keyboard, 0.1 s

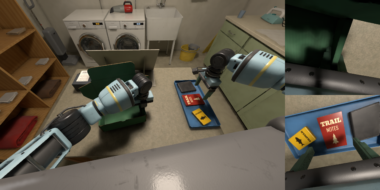R 343 468 405, -1 100 -1, -10 1 100, 101. L -2 540 329, 0 100 -1, 97 0 26, 9. Base. Head -10 52. Camera 576, 0 78 62, 100 0 0

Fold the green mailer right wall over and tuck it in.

L> f2 x9
